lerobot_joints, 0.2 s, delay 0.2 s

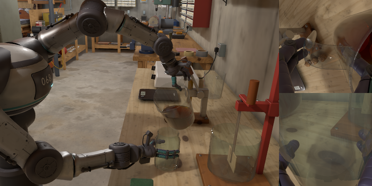R joints 27 -10 140 54 -96 9 17, 459 92 68, 86 50 -11, 50 -87 0, 68, tips 0 -37 96, 8 42 97, -8 42 97. L joints 126 -17 -26 72 24 -29 38, 509 230 240, 50 27 -82, -49 -69 -53, 39, tips 0 25 95, 8 -26 96, -8 -25 96. Torso joints 363. Camera 395 -625 508, -4 94 -34, 100 5 2
{"right_j1.pos": 26.5, "right_j2.pos": -10.4, "right_j3.pos": 139.6, "right_j4.pos": 54.4, "right_j5.pos": -95.8, "right_j6.pos": 9.4, "right_j7.pos": 16.6, "right_grip.pos": 82, "right_thumb_x.pos": 0.0, "right_thumb_y.pos": -36.9, "right_thumb_z.pos": 95.9, "right_index_x.pos": 7.6, "right_index_y.pos": 42.3, "right_index_z.pos": 97.2, "right_middle_x.pos": -7.6, "right_middle_y.pos": 42.1, "right_middle_z.pos": 97.4, "left_j1.pos": 125.7, "left_j2.pos": -16.8, "left_j3.pos": -25.9, "left_j4.pos": 71.5, "left_j5.pos": 24.4, "left_j6.pos": -29.5, "left_j7.pos": 37.8, "left_grip.pos": 47, "left_thumb_x.pos": 0.0, "left_thumb_y.pos": 24.5, "left_thumb_z.pos": 95.4, "left_index_x.pos": 7.6, "left_index_y.pos": -25.6, "left_index_z.pos": 96.5, "left_middle_x.pos": -7.6, "left_middle_y.pos": -25.4, "left_middle_z.pos": 96.5, "t1.pos": 363.0}

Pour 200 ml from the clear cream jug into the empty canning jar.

{"right_j1.pos": 26.3, "right_j2.pos": -10.4, "right_j3.pos": 140.0, "right_j4.pos": 54.6, "right_j5.pos": -95.5, "right_j6.pos": 9.2, "right_j7.pos": 16.0, "right_grip.pos": 64, "right_thumb_x.pos": 0.0, "right_thumb_y.pos": 5.7, "right_thumb_z.pos": 84.8, "right_index_x.pos": 7.6, "right_index_y.pos": -0.5, "right_index_z.pos": 91.3, "right_middle_x.pos": -7.6, "right_middle_y.pos": -1.5, "right_middle_z.pos": 90.4, "left_j1.pos": 122.3, "left_j2.pos": -24.3, "left_j3.pos": -29.4, "left_j4.pos": 67.3, "left_j5.pos": 12.6, "left_j6.pos": -30.2, "left_j7.pos": 58.1, "left_grip.pos": 29, "left_thumb_x.pos": 0.0, "left_thumb_y.pos": -14.8, "left_thumb_z.pos": 69.8, "left_index_x.pos": 7.6, "left_index_y.pos": 10.0, "left_index_z.pos": 80.6, "left_middle_x.pos": -7.6, "left_middle_y.pos": 10.1, "left_middle_z.pos": 80.6, "t1.pos": 363.1}
